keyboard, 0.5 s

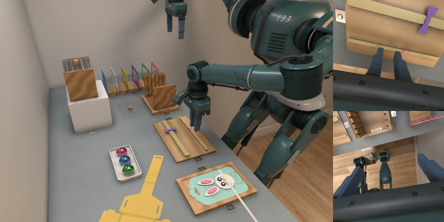R 34 270 1053, 0 100 0, -36 0 93, 110. L 98 517 722, -1 100 -1, -37 0 93, 22. Base. Camera 575, -1 53 85, 100 1 0

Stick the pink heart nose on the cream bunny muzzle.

L> a10 f8 w32
